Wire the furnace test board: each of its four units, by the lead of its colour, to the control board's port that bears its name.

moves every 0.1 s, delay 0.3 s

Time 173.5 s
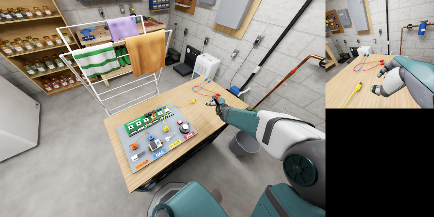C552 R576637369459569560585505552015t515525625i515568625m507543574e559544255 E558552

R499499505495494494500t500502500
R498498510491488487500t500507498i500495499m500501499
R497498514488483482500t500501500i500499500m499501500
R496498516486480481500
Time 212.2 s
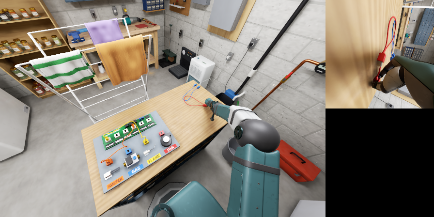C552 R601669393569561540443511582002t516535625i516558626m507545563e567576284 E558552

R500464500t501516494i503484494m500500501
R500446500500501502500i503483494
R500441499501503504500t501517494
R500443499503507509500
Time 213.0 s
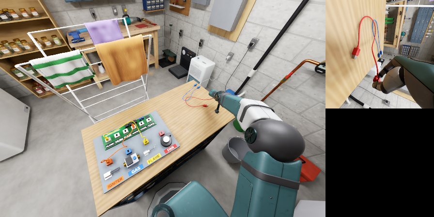C552 R601644393566565538447505584001t515535624i516558626m507545563e565563276 E558552

R500498499507517524500
R500498498506514520500
R501499499505511515500
R501500500503506508500
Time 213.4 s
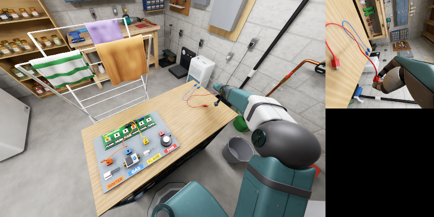C552 R601637393550581530470483594001t515536624i516558626m507545563e565560273 E558552

hold
hold
R500500499500500500500
hold
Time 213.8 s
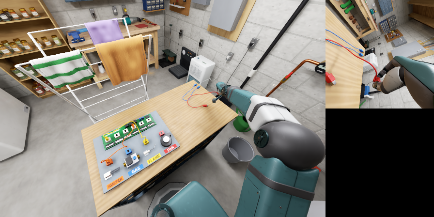C552 R600636392536589529491472596001t515536624i516558626m507545563e565559272 E558552

B498500500
B491500500
Rt503516495m500500499 B481500500
B470500499
B461500499
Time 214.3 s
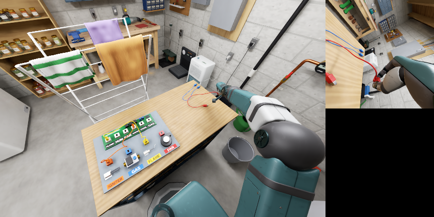C552 R600637392535589529491472596001t515536624i516558626m507545563e565559272 E558552

B453500499
B445500498
B439500498
B434500498
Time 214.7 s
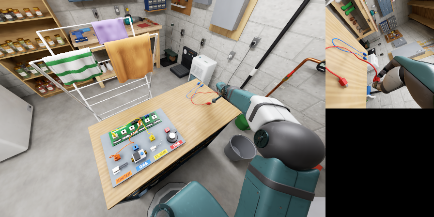C552 R600637392535589529491472596001t515535624i516558626m507545563e567559273 E558552

B431500498
B430500498
B430500498
B431500498
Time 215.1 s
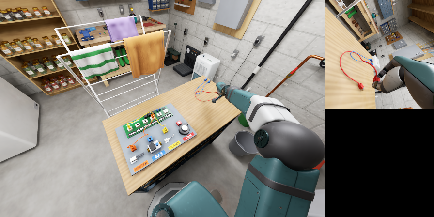C552 R600637392535589529491472596001t515535624i516558626m507545563e565559272 E558552

B434500498
B439500499
B445500499
B452500499
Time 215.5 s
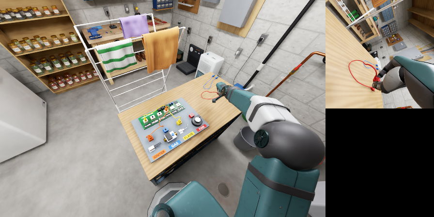C552 R600636392536589529491472596001t515535624i516558626m507545563e569559274 E558552

B461500499
B470500499
B480500499
B490500500
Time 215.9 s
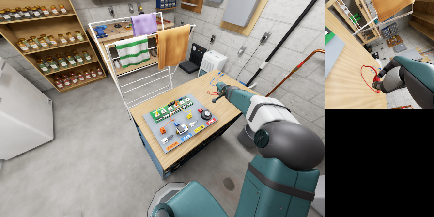C552 R600636392536589529491472596001t515535624i516558626m507545563e566559272 E558552

hold
hold
hold
hold
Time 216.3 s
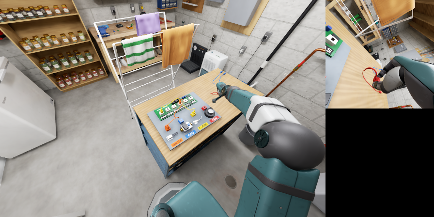C552 R600636392536589529491472596001t515535624i516558626m507545563e566559272 E558552

R497499497503505507500
R493500494506510515500
R490499492508513520500
R489500491509515523500
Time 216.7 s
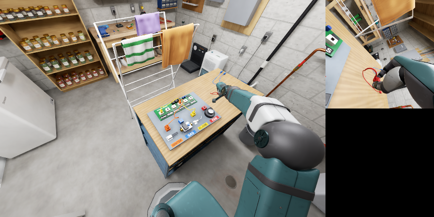C552 R600637392535589529492471596001t515535624i516558626m507545563e566559272 E558552

R489499490509516525500
R489500489509516526500
R488500490509515525500
R488501490509515525500
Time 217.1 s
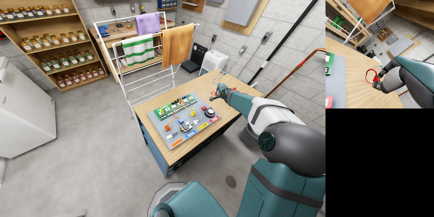C552 R595637389513593536521462590001t515535624i516558626m507545563e565556269 E558552

R488501490510515526500
R488502489510514526500
R487502489509514526500
R487505489509513526500
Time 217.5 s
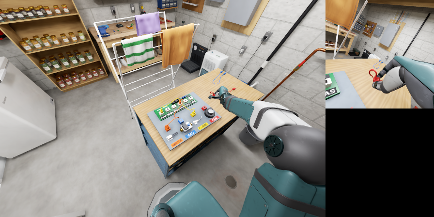C552 R589636385488587548554465577001t515535624i516558626m507545563e563553266 E558552

R487518490509513526500
R488531491508511524500
R492538494505508517500
R496535497502504509500
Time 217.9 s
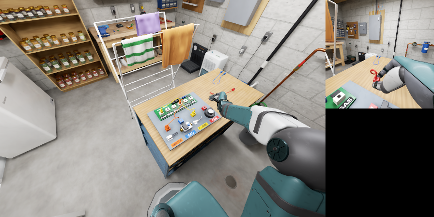C552 R583638381469571563578481559001t515535624i516558626m507545563e562551264 E558552

R499522499
hold
hold
hold
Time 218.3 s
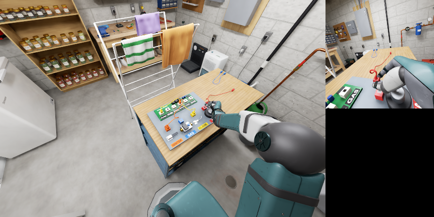C552 R580652379462560570586496551001t515535624i516558626m507545563e563556270 E558552

hold
R500503500501499499500
R500506501501499498500
R500507501
R500506500
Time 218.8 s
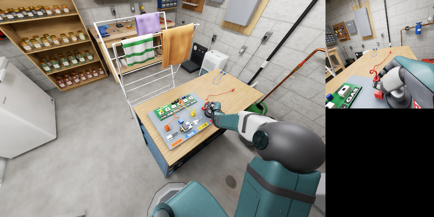C552 R580652379462560570586495551001t515535624i516558626m507545563e563557271 E558552

R500505499
R500505500
R500504500
R500504500
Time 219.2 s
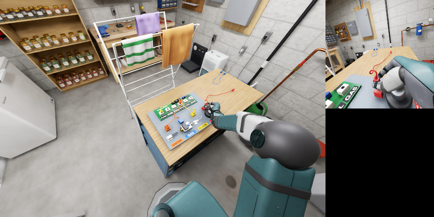C552 R580655379462560571586493551001t515535624i516558626m507545563e563559272 E558552

hold
R500503500
hold
hold
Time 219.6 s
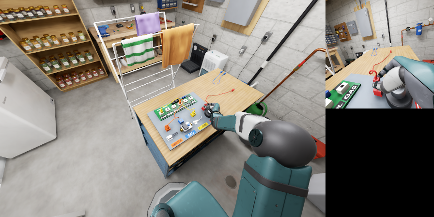C552 R580657380462560571586493551001t516536624i516558626m507545563e563560274 E558552

R501502500500501501500t503519493i503479491
R501503500500501502500t505530486i506469484m500500501
R500504500500501502500t506536482i508464479
R500505499t505537481i508464479
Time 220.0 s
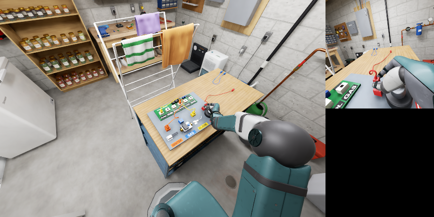C552 R580657380462560571586493551001t516536624i516558626m507545563e563560274 E558552

R499507499i508463478
R499508499t505536481m500500499
R499511499
R498514499
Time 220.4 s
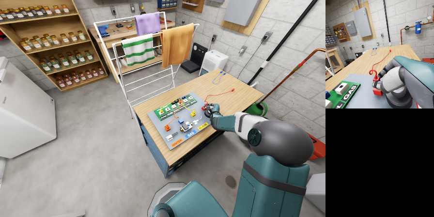C552 R580658380462558572586495550000t516536624i516557626m507545563e564561274 E558552

R498515499
R498514498
R498514499
hold
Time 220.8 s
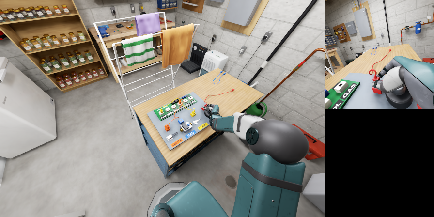C552 R580660380462558572586494550000t517537624i516558626m507545563e564562276 E558552

R499508500
R500502500
R500499500
R500498501
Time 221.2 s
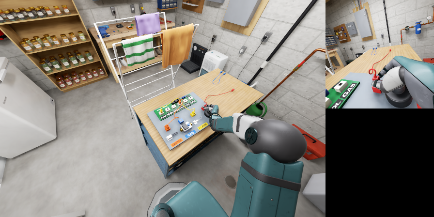C552 R580660380462558572586494550000t519537624i516558626m507545562e564563276 E558552

R500498500
R501498500
hold
hold
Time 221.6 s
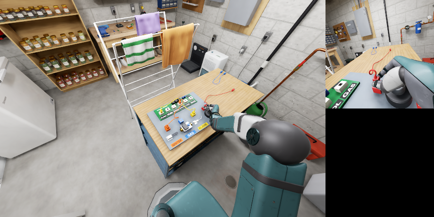C552 R580659379462559571586495550000t517537624i516558626m507545562e564562275 E558552

Rt503528487i506471486
Rt501510497i502490497
Rt500499500i500501500
Rt500497500i500503500
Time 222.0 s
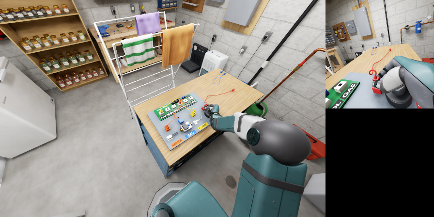C552 R580659379462559571586495550000t517537624i516558626m507545562e564562275 E558552

Rt500496499i499505499
Rt499490499i499511499m500499505
Rt499490500i500509500m500499504
Rt499494500i500505500m500499508
R500499499
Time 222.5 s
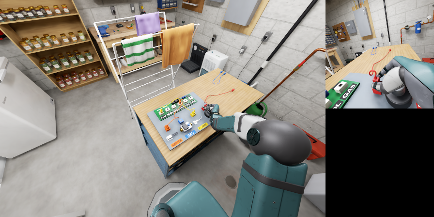C552 R580659379462559571586495550005t517533624i516561626m507545562e564562275 E558552

R502491494m500500506
R505480489500501500500m500499503
R506466487500502500500t499500501m499500502
R506457488m499500502
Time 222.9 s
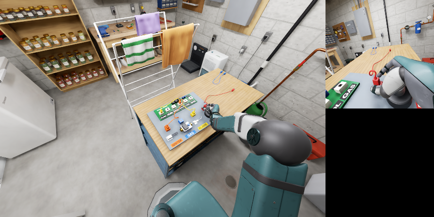C552 R580658379462559571586495550016t516525624i515569625m507543571e564560273 E558552

R504458491499501500500
R503466494
R501480498
hold
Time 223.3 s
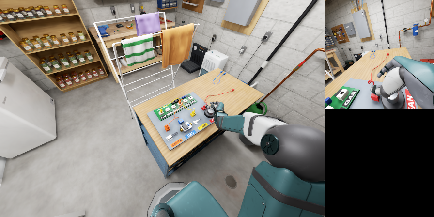C552 R582646375463559572587495548016t515525625i515569625m506543573e563553266 E558552

hold
hold
hold
hold
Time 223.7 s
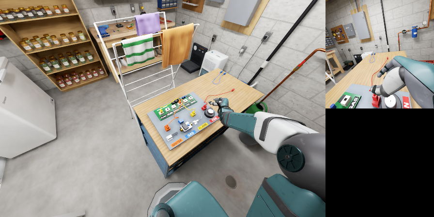C552 R583637373464559572588495548016t515525625i515569625m506543574e561548259 E558552

hold
R501500500
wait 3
B503500500
B511500500
B523500501
B536500501
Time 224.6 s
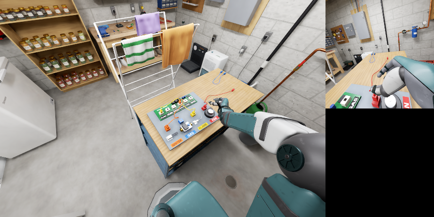C552 R583637373464559572588495548016t515525625i515569625m506543574e561548260 E558552

B546500502
B555500502
B561500503
B565500503
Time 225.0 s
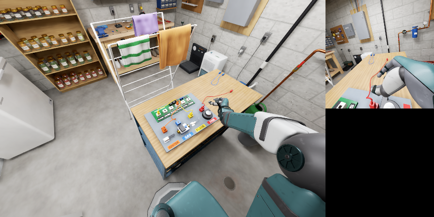C552 R583637373464559572588495548016t515525625i515569625m506543574e564548261 E558552

B566500503
B566500503
B562500503
B556500503
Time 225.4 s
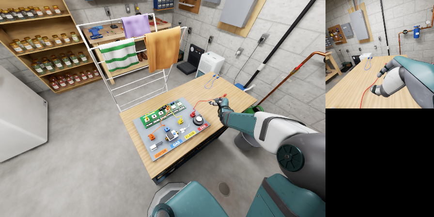C552 R583637373464559572588495548016t515525625i515569625m506543574e561548259 E558552

B548500503
B538500502
B526500501
R499499499501500500500 B513500500
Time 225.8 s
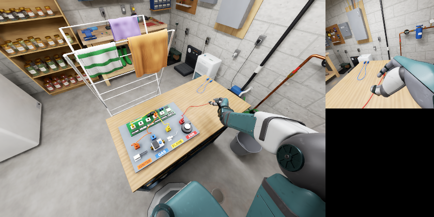C552 R583637373464559572588495548016t515525625i515569625m506543574e563548261 E558552

hold
hold
R500500499
hold
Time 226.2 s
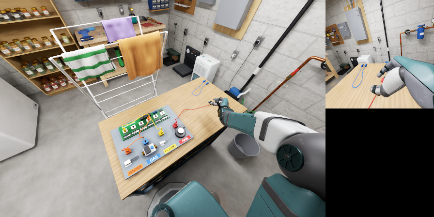C552 R583637373464559572588495548016t515525625i515569625m506543574e561548259 E558552

hold
hold
R503499504497496491500t500503500i500499500
R505498509493491482500t501508498i501493499m500501499
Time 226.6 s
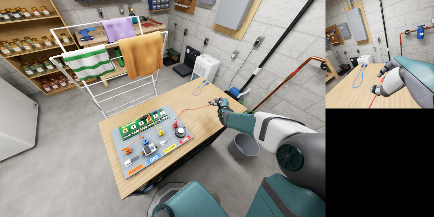C552 R583637373464559572588495548016t515525625i515569625m506543574e561548260 E558552

R507497512490488477500t500502500i500499500m500501500
R508497512489486474500t500499500i500499500
R508498513489484473500
R507498514489484473500i499500500
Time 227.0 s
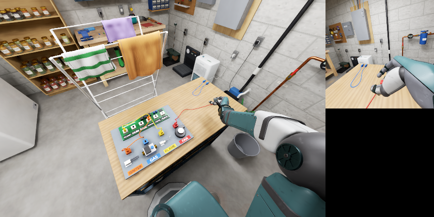C552 R584637375467566567583487554013t515528624i516568625m506543574e562548260 E558552

R507498513489483473500
R507498512489483473500
R507499513490483474500
R507500513490482474500
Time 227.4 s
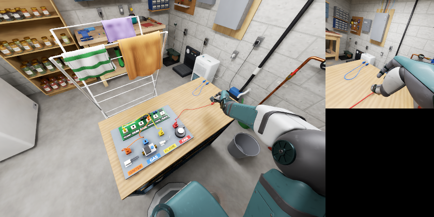C552 R588637380487587547557468576014t515527624i515567625m506544574e563551263 E558552

R506499513490481474500
R506499512490481474500
R506500512490481474500
R506502512490481475500
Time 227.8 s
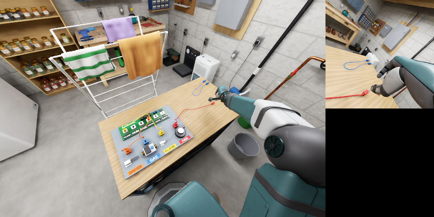C552 R592637385509594534526465590014t515527624i515567625m506544574e563553266 E558552

R506504511490480475500
R507509511490480475500
R507526510492481477500
R506543509493483479500
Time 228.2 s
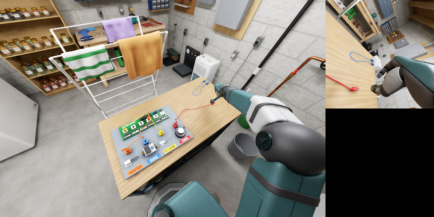C552 R596637390535590527488476596014t515527624i515567625m506544574e564557271 E558552

R505548507495487484500
R503541504497491489500
R501523501
R500508500
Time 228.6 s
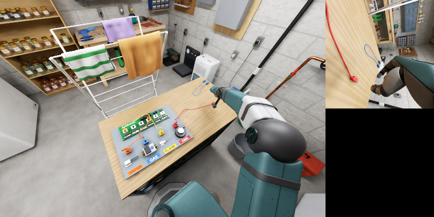C552 R599647394556578528458498591014t515527624i515567625m506544574e565565277 E558552

R500500500500500500500
hold
R500501500
R499509499498500500500
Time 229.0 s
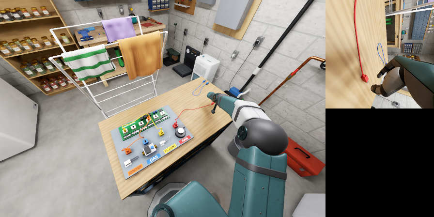C552 R600658395562572531451505587014t515527624i515567625m506544574e566571281 E558552

R499517499497500501500
R500521500497500501500
R501520500498500501500t500501500
R502516500t500505499i500496499m500500499
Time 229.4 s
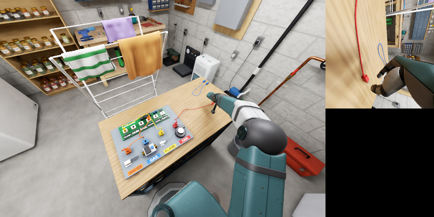C552 R600660395561573530450506587014t515527624i515567625m506544574e566573283 E558552

R502511501500500500500t500502500i500498500m500500501
Rt500504499i500497499m500499500
Rt501506499i501494499m500500497
R500500499t500501500i500499500m501500500
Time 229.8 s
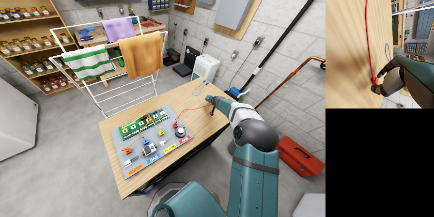C552 R600668395561574528451508587011t515529624i515565625m506544573e567577285 E558552

Rt500503499i500497499m500500499
Rt499501501i499500501m500500502
Ri500499501
Rt500502501i500499501
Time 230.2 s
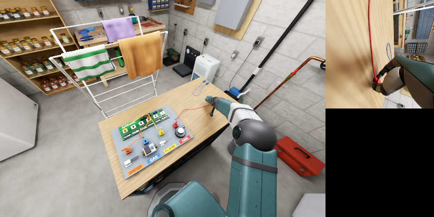C552 R601669395561574528451508587005t516533624i516562625m507543573e567578285 E558552

Rt500504500i500496500
Rt500505500i500495500
R500500500t500501500i500499500
Rt501505498i501495498m500500499
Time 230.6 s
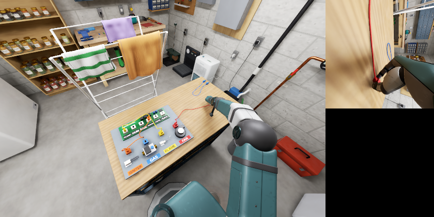C552 R601669395561574528451508587004t515534624i515561625m506543574e567578285 E558552

Rt501508497i501493497m500500497
hold
Rm500500497
Rt500504499i500496499m500500497
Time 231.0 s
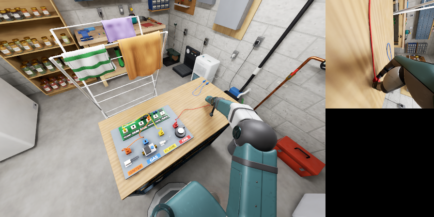C552 R601669395561574528451508587002t515535625i516560626m506543574e567577285 E558552

Rm500500497
Rm500500497
hold
hold
hold
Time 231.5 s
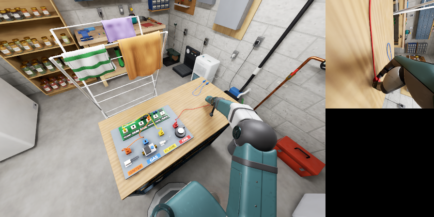C552 R601669395561574528451508587001t515536624i516560625m506544568e567578285 E558552

R499500500
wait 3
R500482500t501506498i501493498
R500463500500501501500t501507498m500500499
R499447500501502502500t501508498i501492498m500501498
R499442499501503504500t500507498i501493498m500500497
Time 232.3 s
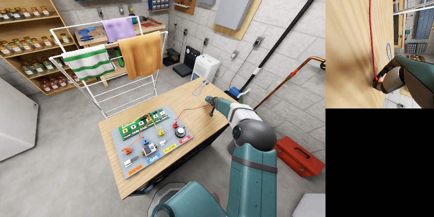C552 R600668395561574528451508587001t515536624i516560625m507544567e567577285 E558552

R497444499503508509500m500501498
R494452498506513515500m500500498
R492471498507517520500
R491488498508518522500
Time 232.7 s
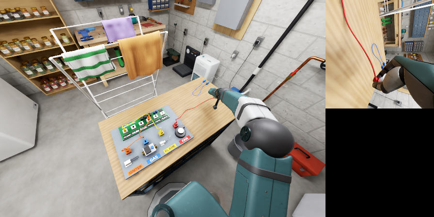C552 R599644395557578526456502590001t515536624i516560625m507544565e565566278 E558552

R491498498508519523500
R491498498508519524500t501507498i501492498
R491499497508519524500
R491500497508519524500i501493498
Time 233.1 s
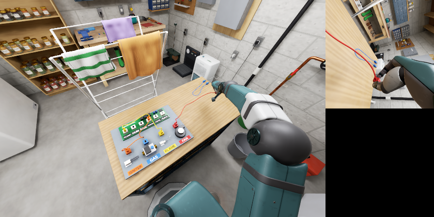C552 R595636394540588523478485596001t515536624i516560625m507545564e564562275 E558552

R491500496508518523500
R492499496508517522500
R493500497507514518500
R495501498505510513500
